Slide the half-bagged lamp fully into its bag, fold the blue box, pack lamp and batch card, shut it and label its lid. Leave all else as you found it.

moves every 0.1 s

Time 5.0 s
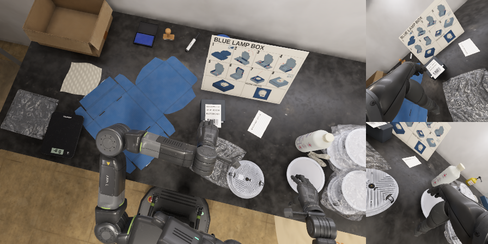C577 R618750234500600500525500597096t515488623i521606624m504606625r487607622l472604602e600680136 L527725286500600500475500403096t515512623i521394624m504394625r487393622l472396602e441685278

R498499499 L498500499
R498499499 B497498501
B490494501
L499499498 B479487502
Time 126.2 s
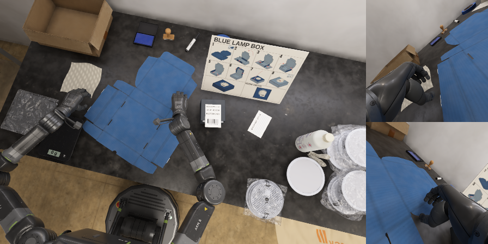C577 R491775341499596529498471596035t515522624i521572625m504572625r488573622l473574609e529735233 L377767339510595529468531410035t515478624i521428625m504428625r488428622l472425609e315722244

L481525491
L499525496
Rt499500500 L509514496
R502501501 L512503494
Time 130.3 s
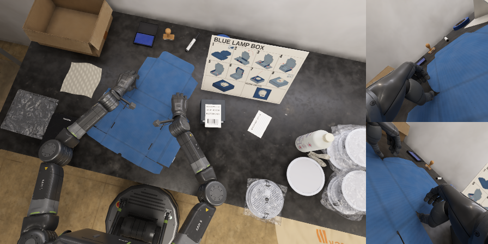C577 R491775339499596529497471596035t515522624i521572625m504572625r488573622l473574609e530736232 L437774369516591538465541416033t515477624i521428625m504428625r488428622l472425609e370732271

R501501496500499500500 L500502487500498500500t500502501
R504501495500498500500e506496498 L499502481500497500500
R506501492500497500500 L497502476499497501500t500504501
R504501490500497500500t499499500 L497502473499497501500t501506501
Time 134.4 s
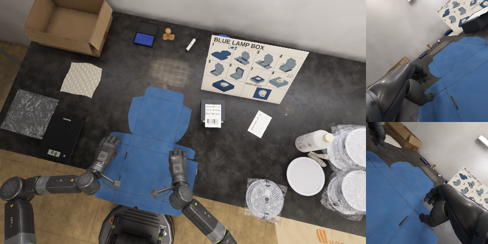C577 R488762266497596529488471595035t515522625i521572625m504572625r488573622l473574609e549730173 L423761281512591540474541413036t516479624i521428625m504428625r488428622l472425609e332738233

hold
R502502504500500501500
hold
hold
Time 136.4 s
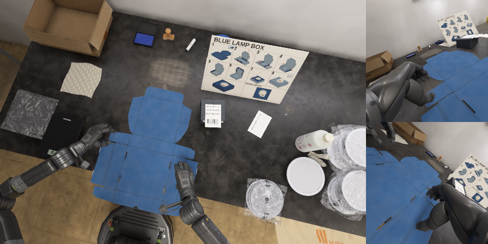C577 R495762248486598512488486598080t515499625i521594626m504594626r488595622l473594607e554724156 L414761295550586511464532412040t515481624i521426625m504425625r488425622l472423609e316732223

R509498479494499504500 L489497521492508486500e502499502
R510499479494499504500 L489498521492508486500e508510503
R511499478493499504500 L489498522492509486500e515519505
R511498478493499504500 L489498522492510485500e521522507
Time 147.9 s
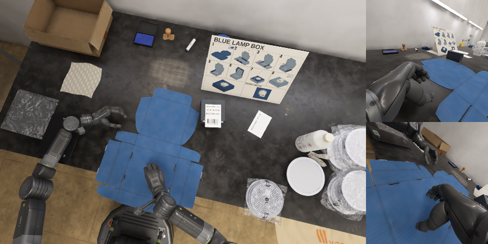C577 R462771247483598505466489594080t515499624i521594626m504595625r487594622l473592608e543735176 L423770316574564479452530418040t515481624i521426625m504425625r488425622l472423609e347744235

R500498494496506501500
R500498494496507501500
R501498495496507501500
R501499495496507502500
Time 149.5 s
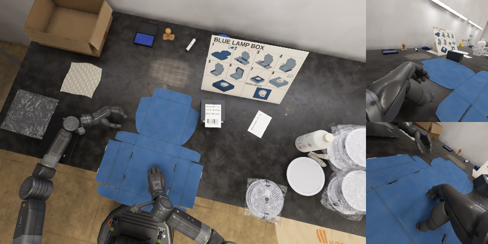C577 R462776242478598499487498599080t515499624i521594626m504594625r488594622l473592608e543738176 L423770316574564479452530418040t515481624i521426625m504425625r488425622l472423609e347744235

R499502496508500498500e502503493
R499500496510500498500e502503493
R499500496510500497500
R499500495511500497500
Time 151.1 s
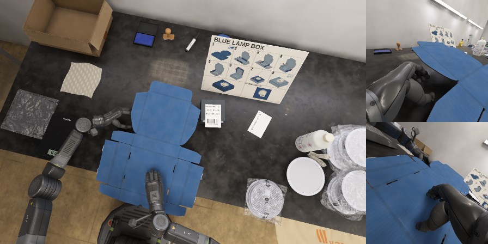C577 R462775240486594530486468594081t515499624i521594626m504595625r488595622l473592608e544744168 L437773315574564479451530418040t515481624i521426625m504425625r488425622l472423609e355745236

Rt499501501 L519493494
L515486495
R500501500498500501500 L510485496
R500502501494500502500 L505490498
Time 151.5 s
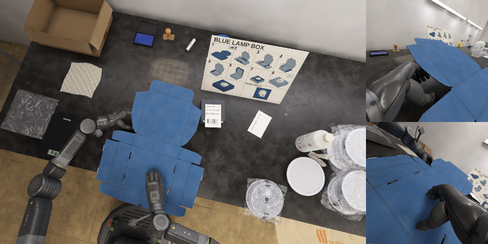C577 R462775240485594529487469594080t515500625i521594626m503595625r488595622l473592608e544744168 L442769313574564479452530418040t515481624i521426625m504425625r488425622l472423609e356743237

R500502503490500502500t500501500i500499500m501499500 L501496499
R500502503488500502500t500506500i500496500m501497500
R500503503487500503500t500511501i500494501m501496501
R500503503487500503500
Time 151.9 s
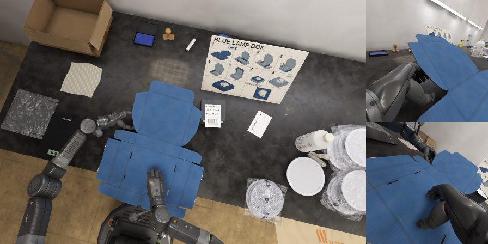C577 R462775241483597517488481597073t515505625i521591626m504594625r488595622l473592608e543741171 L443768313574564479452530418040t515481624i521426625m504425625r488425622l472423609e356743237

R500504502487499503500t500495499i500503500m500500501e499490510 L499498499500500500500i500499500
R500505502486499503500i500505499
R500506501486500503500m500501501
R499506501486500503500
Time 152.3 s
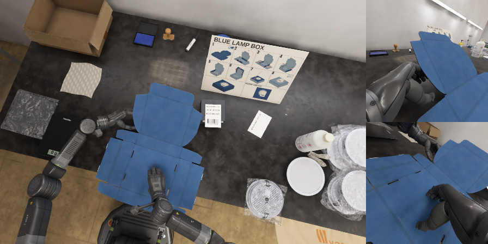C577 R463775242479598501488497599079t515500624i521594625m504594625r488595622l473592608e543737175 L442768313574564479452529417040t515481624i521426625m504425625r488425622l472423609e356743237

R499506500488499503500r500501500
R499505499492499502500
hold
hold
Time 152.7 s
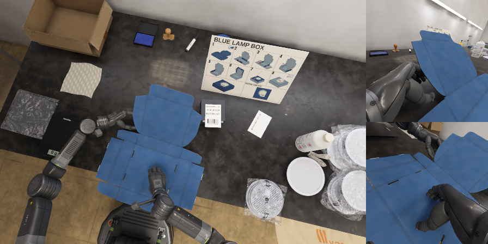C577 R463775243477597494488503599079t515500624i521594625m504594625r488595622l473592608e542736177 L442768313574564479452529417040t515481624i521426625m504425625r488425622l472423609e356743237

L503485503502505500500i501499500
L506472506505510499500
Rm501501501 L508462506507513498500
L506464502507513499500
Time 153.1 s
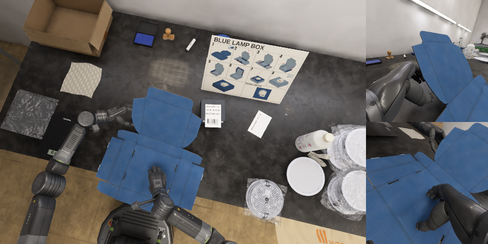C577 R463775243477597494488503599080t515500624i521594625m504594625r488595622l473592608e542736177 L444759315573564474443535426041t514481624i521425625m504425625r488425622l472423609e363737240

L501465493508511500500
L495468484509510501500
Rr499501500 L490473476509509502500t504498500
L489476473508508502500i500501500e467499498
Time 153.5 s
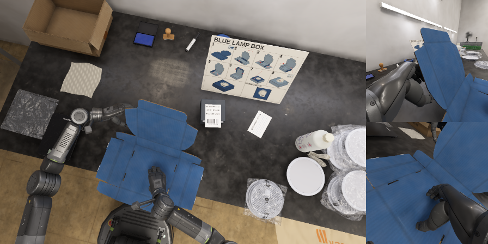C577 R463775243477597494488503599079t515500624i521594625m504594625r488595621l473592608e542736177 L443748309568568472433542439042t511482624i522425625m504425625r488425622l472423609e360733241

L489478471508508502500t506497500
L489480470508508501500t506497501
Rm500501502 L489484468508508501500t506498501
Rr499502500 L488488467507508502500
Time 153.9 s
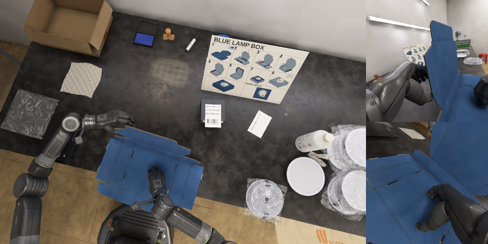C577 R463775242477597494488503599079t515500624i521594625m504594625r488595621l473592608e542736177 L438741297563573473426547452039t515479625i521426625m504425625r488425622l472423609e348734239

Rm500502502 L488491466508508502500t504499500
Rr499501500 L488493466508508502500t503500500e473501491
Rr500499500 L488497467507508501500t502501500e475501491
Rm499503501 L489498469507507501500t502502500
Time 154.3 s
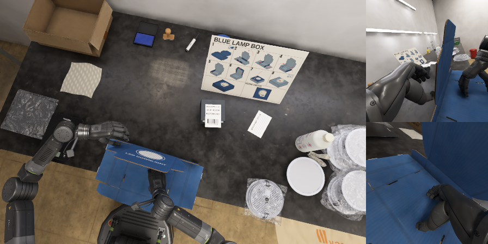C577 R462775242477597494488503599079t515500624i521594625m505593626r487596621l473593608e542736177 L434739284559577475420549465037t517478625i521426625m504425625r488425622l472423609e337734235

L491501476505505501500t501503500
L494501483504504501500
Rm499503501 L497500492t500504500
Rm499503501 L500499498
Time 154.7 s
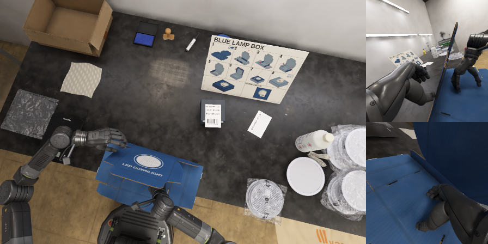C577 R462775242477597494488503599079t515500624i521594625m505594625r487595621l473593608e542736177 L432739279557579476418550471039t517479624i521426625m504425625r488425622l472423609e332735233

L503499509497498500500
Rm498504501 L507498519495496499500t500503500
Rr501499500 L509498525494494499500t499503500
L510499526494494499500t499502500
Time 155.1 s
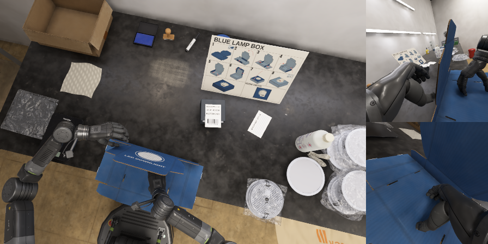C577 R462775242477597494487503599079t515500624i521594625m504594625r488595621l473593608e542736177 L434739286559576474421549464041t516482624i521426625m504425625r488425622l472423609e337735235

L509501525494494499500
L509503525494494499500
Rm498504500 L509504525494494499500
L509505524494493499500
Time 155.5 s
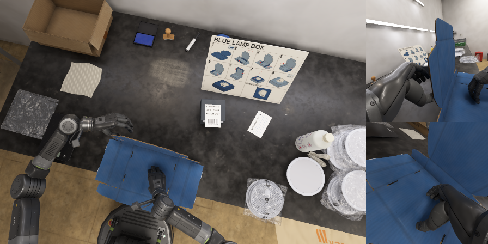C577 R462775242477597494487503599080t515500624i521594625m504595625r488595621l473593608e542736177 L438740296562573472425546453042t515482624i521426625m504425625r488425622l472423609e345734238

L508507522494494498500t500500501
Rr499500500 L508509521495494498500
Rm498503501 L508512520495494499500t500499500
L508512520495494499500t500498500
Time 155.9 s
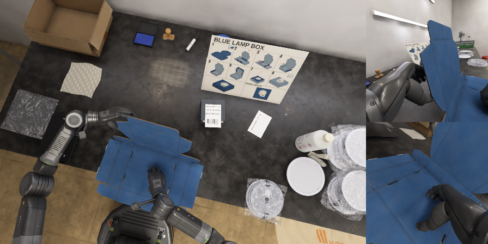C577 R462775242477597494487503599080t515500624i521594625m504595625r488595621l473593608e542736177 L441744305566570472430544444041t515482625i521426625m504425625r488425622l472423609e353734240

L507514519495494499500
L507514519494494499500
Rm499503502r500500501 L507515517494494499500
L506514516495495499500
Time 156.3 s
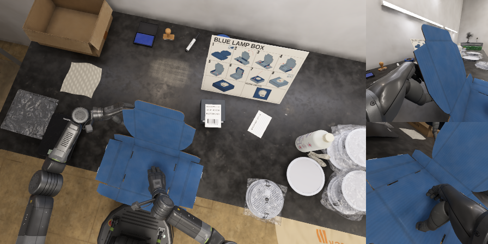C577 R462775242477597494487503599080t515500624i521594625m504595625r488595622l473593608e542736177 L444750312569566471435540435040t515480625i521426625m504425625r488425622l472423609e363733241

Rm499502502 L504510510497496499500
L502504504499498500500t501500499
Rm499502501
Rr499500500
hold
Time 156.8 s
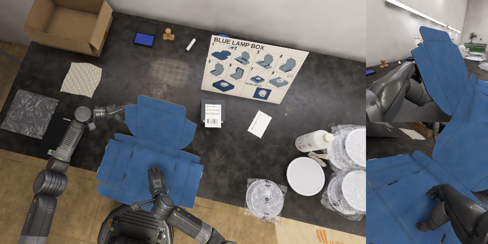C577 R462775242477597494487503599080t515500624i521594625m504595626r488595622l473593608e542736177 L445752314570565472437539433039t515480624i521426625m504425625r488425622l472423609e367732241

L498503499499499500500
L497510500498498500500t500501500
L496516501498496499500
L497517501498496499500e494509497
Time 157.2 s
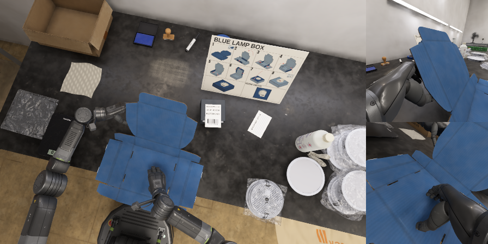C577 R462775242477597494487503599080t515500624i521594625m504595626r487595622l473593608e542736177 L444756314571565472438538431040t515481624i521426625m504425625r488425622l472423609e367734241

R502497497m499501500r500499499 L497517501497495499500t500500501e494509497
R506479495497500500500 L496518501497496500500
R518471493499500500500 L496514501498496500500
R533477488502499500500m501498500 L498506499
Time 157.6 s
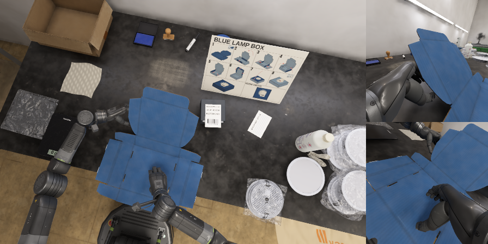C577 R465769241477597493487504599081t515500624i521594625m503596626r487594621l473593608e544733175 L443763316573563474443536426040t515481625i521426625m504425625r488425622l472423609e365738240

R545493483503498499500
R551499481504498499500r500501501
R550501482505498499500 Li499500500
R550501483505498499500
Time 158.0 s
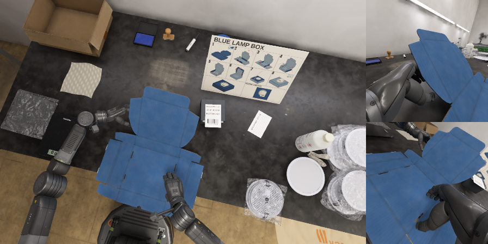C577 R484768235478598498485499599080t515500624i521594625m504595626r487595622l473593608e554727155 L443763315573563475443536426040t515481625i521426625m504425625r488425622l472423609e364738239

R549501483504498499500
R549501482504498499500
R548503483504498499500
R548507483504498499500
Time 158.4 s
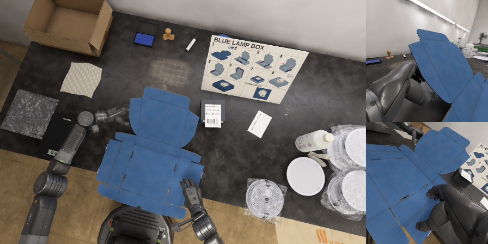C577 R504768229479598503482493598080t515500624i521594625m504595626r487595622l473593608e557718135 L443763315573563475443536426040t515481625i521426625m504425625r488425622l472423609e364738239

R537513487503499499500
R520520492502499500500 Li501500500
R503520498
R496514501
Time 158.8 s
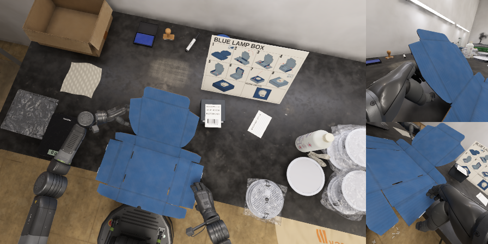C577 R514775226479598506481490598080t515500624i521594625m504595626r487595622l473593608e556715128 L443763315573563475443536426040t515481625i521426625m504425625r488425622l472423609e364738239

R494508501
R495507500
R496508498m500501500
R497507498 Li499500500
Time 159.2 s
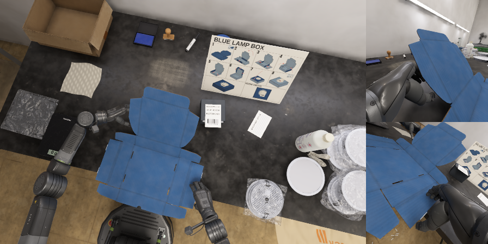C577 R513777227479598508481488597079t515500624i521594625m503593624r487595622l473593608e557716128 L443763315573563475443536426040t515481625i521426625m504425625r488425622l472423609e365738239

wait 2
Rm501502502
Rr500500499
hold
L498499500
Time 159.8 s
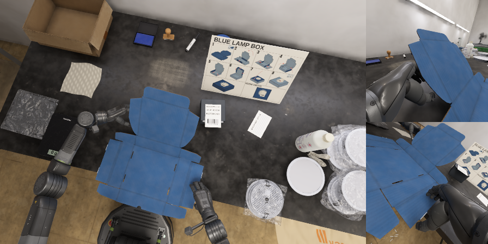C577 R513777227479597509481487597079t515500624i521594625m504593624r487595621l473593608e557716128 L443763315573563475443536426040t515481625i520426625m504425625r488425622l472423609e365738239

Rm501503502 L498499501
hold
Rr500500501
Rm501504502
Li501500500
L499497500
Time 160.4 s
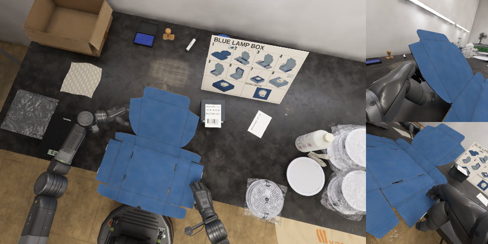C577 R513777227479597509481487597079t515500624i521594625m504593625r487595622l473594608e556716128 L443763315573563475443536426040t515481625i521426625m504425625r488425622l472423609e365738240

L499486499502502500500
Rm500505502 L498473497504504500500
L497466491506506501500
L494467485507507502500
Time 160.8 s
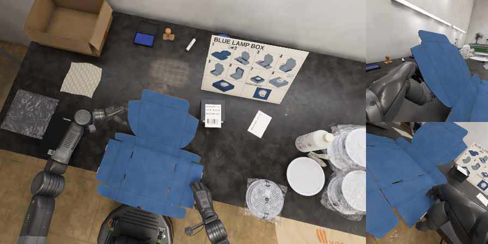C577 R513777227479597509481487597079t515500624i521594625m504593625r487595622l473594608e556716128 L442755314572565474440539430040t515481625i521426625m504425625r488425622l472423609e362735240

L492471480508508502500
Rm500506502 L490475476508508502500e470496498
L490479472508508502500e469497496
L489480470508508502500e469498495
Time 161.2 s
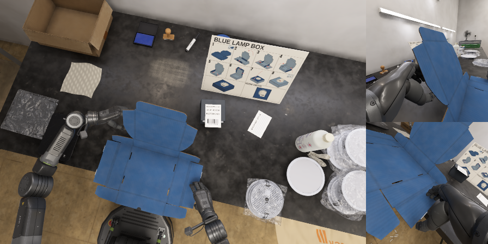C577 R513777226479597509481487597080t515500624i521594625m504594626r487595622l473594608e556716128 L439745305567570475432543441040t514480625i521426625m504425625r488425622l472423609e351734239

L490483469508508501500t501501499e472500493
Rm500504501 L489487468508508501500
L489490467508509502500
Rt501499500 L488493467508509502500
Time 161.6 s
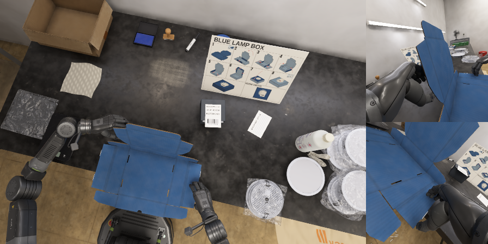C577 R513777226479597509481487597080t514500624i521594625m505596626r487595622l473594607e556716128 L435740292562575476425548454040t514481624i521426625m504425625r488425622l472423609e340734236

Rm498502500 L489496467508508502500
L489501466508508502500
Rm498501500 L490504465508508502500t502500501
Rt503500500m498500501 L492507467508509503500e481502490
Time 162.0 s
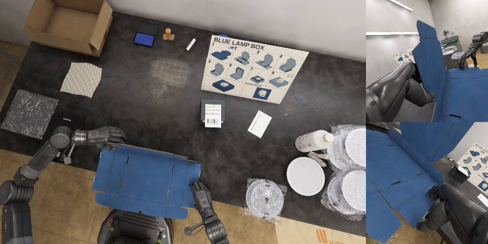C577 R513777226479597508480487597081t513499624i521594625m505597625r487595622l473594607e556716128 L431740279557579479419550469041t515481624i521426625m504425625r488425622l472423609e331736232

Rm497500501 L500513477508510506500t500499500e495498498
Rt504500500m497499501 L510521487507511510500e510496507
L519526497507511512500t499500500
R500506499497501500500t505500501 L522528502506511514500
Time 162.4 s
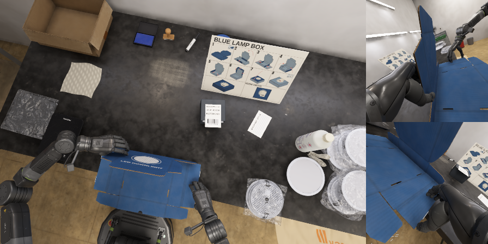C577 R513777227479597508480487597082t513499624i521594625m505597625r487595622l473594607e557716129 L433748273545587480411543485041t516481624i521425625m504425625r488425622l472423609e333735233

Rm497498501 L523527504506510514500i500501500
Rt505500501 L524529503506510514500i500501500r500502500l500501500
Rt502501500m500499502 L525531502506510514500t500493500i500504500m501501500r500505500l500505500
R498506498t498500500 L523530499506509514500t501488498i500506499m501503499
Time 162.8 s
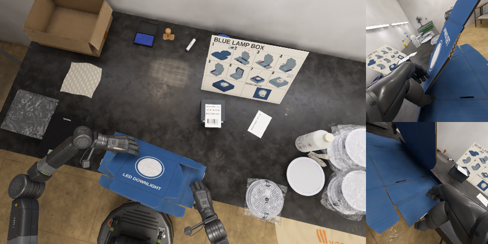C577 R513777227480598509481487597080t518499625i521594625m501594625r487595622l472594607e556716128 L440759275526595483404527500045t515484624i521423625m504426625r488427622l472425609e346733238

L514526494504506510500t501482497i500509499m500504499
L505521488t501485497
Rm502499502 L499519487501501503500t500492499r500502500l500502500
L499515489500501502500t500499501i501500501r500503500
